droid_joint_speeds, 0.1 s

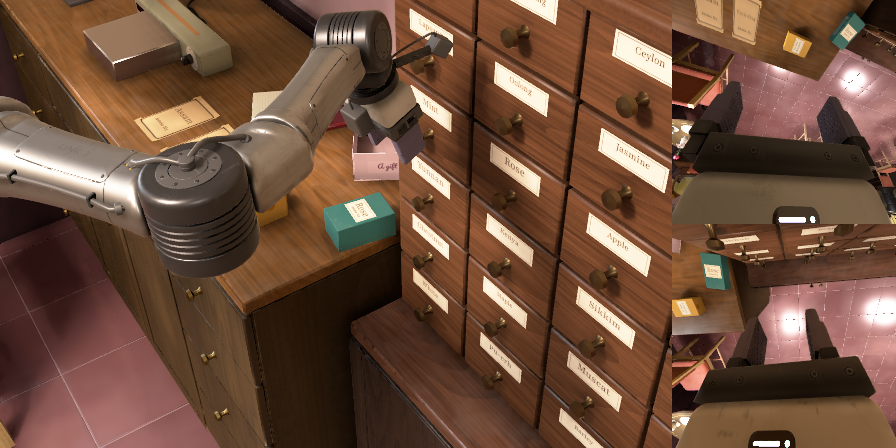R joints 108 78 -106 106 -97 74 -147, 504 -484 388, 33 -4 -94, -8 -100 2, 50. L joints 109 8 -96 59 108 -97 51, 621 24 517, 0 0 -100, 0 -100 0, 94. Torso joints 524. Base. Camera -182 -1203 1079, 48 60 -64, 75 -66 -6

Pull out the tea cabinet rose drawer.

[-0.39, 0.20, -0.12, -0.13, -0.65, -1.04, 0.14, 0.47, 0.00, 0.00, 0.00, 0.00, 0.00, 0.00, 0.00, 0.00, 0.000, 0.000, 0.000, 0.00]
